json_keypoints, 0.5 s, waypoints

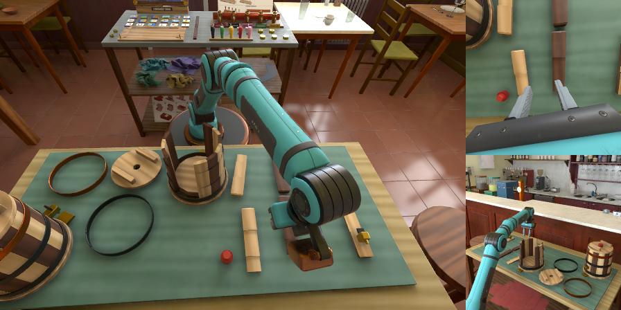R 741 552 132, -17 -11 -98, -49 87 -1, 46. Base. Camera 1002 485 661, -62 -18 -76, -32 95 3
{"arm": {"points": [762.1, 565.1, 249.3, 757.6, 523.1, 132.3, 725.1, 580.3, 131.4]}, "base": [0.0, 0.0, 0.000]}

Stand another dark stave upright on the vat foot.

{"arm": {"points": [777.3, 606.4, 189.6, 767.4, 568.5, 71.5, 746.4, 630.9, 71.5]}, "base": [0.0, 0.1, 0.000]}
